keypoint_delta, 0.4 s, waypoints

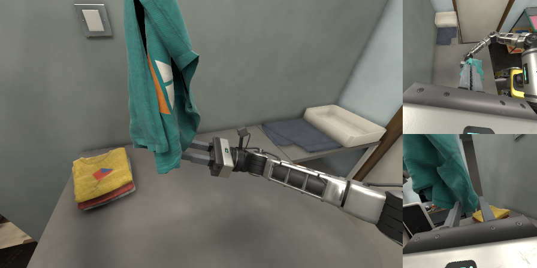R -41 292 340, -97 -26 0, 0 0 100, 40. L -99 -101 284, 70 70 13, 1 17 -99, 3. Base. Head 0 35. Camera 1307, 0 58 81, 100 0 0

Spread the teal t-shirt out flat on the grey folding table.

R496487496500499500501499500 L500500500500499504500500495
